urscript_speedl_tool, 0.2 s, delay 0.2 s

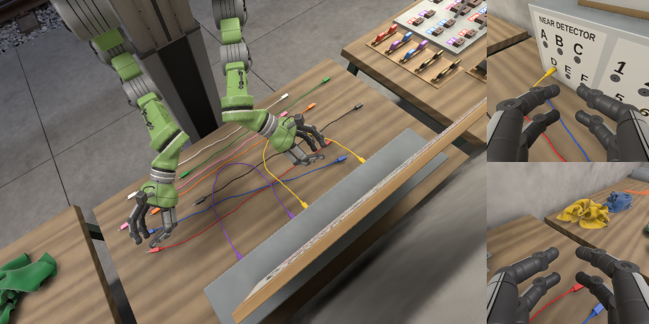R -294 571 74, -27 46 -84, -96 -11 25, 20, tips 18 -18 146, 18 18 146, -18 17 146, -18 -18 146. L 149 571 299, 82 53 -24, -28 1 -96, 20, tips 18 18 147, 18 -18 147, -18 -18 147, -18 18 146. Base. Camera 710, -9 90 43, 100 10 0

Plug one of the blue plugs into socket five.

speedl(in_tool([-0.006, 0.068, 0.022, -0.54, -0.06, 0.38]), a=5) # right
rq_move(214) # right
set_thumb([0.000, 0.000, 0.000]) # right
set_index([0.000, 0.000, 0.000]) # right
set_middle([0.000, 0.000, 0.000]) # right
set_ring([0.000, 0.000, 0.000]) # right
speedl(in_tool([0.027, -0.060, 0.055, 0.43, 0.00, -0.26]), a=5) # left
rq_move(215) # left
set_thumb([0.000, 0.000, 0.000]) # left
set_index([0.000, 0.000, 0.000]) # left
set_middle([0.000, 0.000, 0.000]) # left
set_ring([0.000, 0.000, 0.000]) # left
set_base([0.000, 0.000, 0.00])
